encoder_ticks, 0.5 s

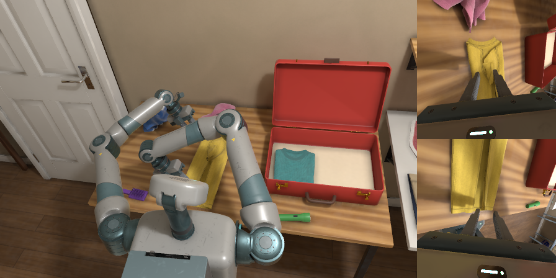R joints 109 -14 -102 95 119 -102 112, 392 83 849, -7 -53 -85, -11 -84 53, 40. L joints 87 31 -78 74 110 -81 36, 707 96 853, -7 -52 -85, -11 -84 53, 39. Torso joints 523. Base. Camera -439 -251 2050, 67 18 -72, 14 -98 -11
3287,1888,886,3134,3406,887,3320,40,3038,2399,1161,2894,3304,1130,2452,39,523,0,0,2048

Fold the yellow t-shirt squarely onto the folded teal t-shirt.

3274,1978,936,3253,3343,949,3237,34,3067,2392,1141,2938,3255,1087,2376,35,523,0,0,2048
